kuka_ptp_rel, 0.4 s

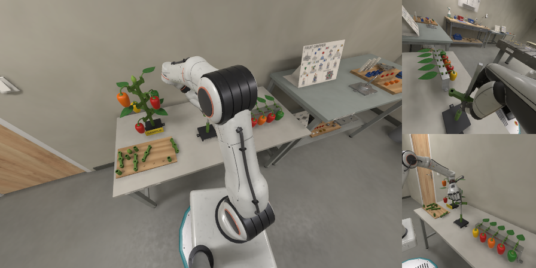R joints -23 27 88 -71 111 124, 611 48 256, 26 -22 -94, -55 -83 4, 10, tips 23 44 176, 22 87 178, 10 64 89, -14 61 80, -31 59 72. Torso joints 463. Base. Camera 15 150 801, 60 -6 -80, -9 -100 0

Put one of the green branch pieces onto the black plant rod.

PTP_REL {A1 0.04, A2 5.00, A3 3.57, A4 4.37, A5 -9.75, A6 9.56}
GRIP(0.0)
